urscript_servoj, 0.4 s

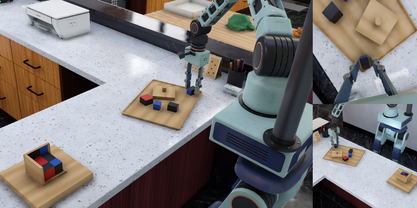R joints 50 63 21 84 -31 39 -98, 486 -329 42, 0 0 -100, 99 -11 0, 44. Torso joints 411. Base. Camera -278 881 793, 53 -67 -52, -75 -65 7
servoj([0.8716, 1.0912, 0.3738, 1.4673, -0.5431, 0.6840, -1.7159])
rq_move(174)
set_torso([0.411])
set_base([0.000, 0.000, 0.0000])

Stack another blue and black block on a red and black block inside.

rq_move(220)
